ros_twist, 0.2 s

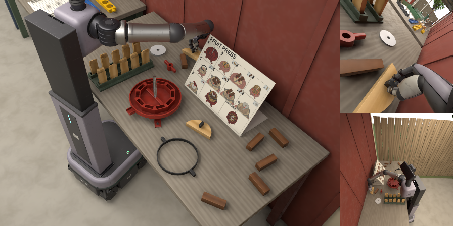R 542 -292 56, -3 -14 -99, 22 96 -14, 7, tips 12 28 104, 20 47 105, 6 48 105, -9 35 47. Base. Camera -694 -1101 1245, 50 40 -77, 62 -78 0

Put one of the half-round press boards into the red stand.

twist: {linear: {x: -0.044, y: 0.015, z: 0.179}, angular: {x: 0.00, y: 0.00, z: 0.00}}
gripper: {position: 0.000}
thumb: {thumb_x: 0.000, thumb_y: 0.000, thumb_z: 0.000}
index: {index_x: 0.000, index_y: 0.000, index_z: 0.000}
middle: {middle_x: 0.000, middle_y: 0.000, middle_z: 0.000}
ring: {ring_x: 0.000, ring_y: 0.000, ring_z: 0.000}
cmd_vel: {linear: {x: 0.000, y: 0.000}, angular: {z: 0.00}}
